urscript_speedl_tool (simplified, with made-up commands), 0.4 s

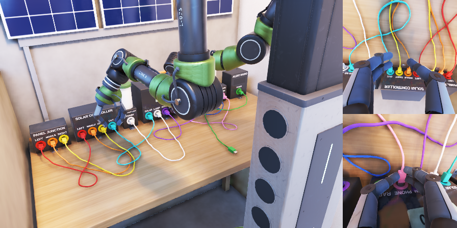R 4 540 1129, -22 98 -4, -75 -19 -63, 7, tips 0 -8 142, 12 16 147, -12 17 147. L -241 454 861, -8 99 15, -88 0 -48, 30, tips 0 24 146, 12 -23 147, -12 -23 147. Base. Camera 584, -2 45 89, 100 4 0

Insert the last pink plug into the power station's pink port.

right: speedl(in_tool([-0.009, -0.004, -0.001, 0.00, 0.00, 0.00]), a=5)
right: rq_move(255)
right: set_thumb([0.000, 0.008, -0.010])
right: set_index([0.000, -0.008, -0.008])
right: set_middle([0.000, -0.008, -0.008])
left: speedl(in_tool([0.000, 0.000, 0.000, 0.00, 0.00, 0.00]), a=5)
left: rq_move(194)
left: set_thumb([0.000, 0.000, 0.000])
left: set_index([0.000, 0.000, 0.000])
left: set_middle([0.000, 0.000, 0.000])
set_base([0.000, 0.000, 0.000])
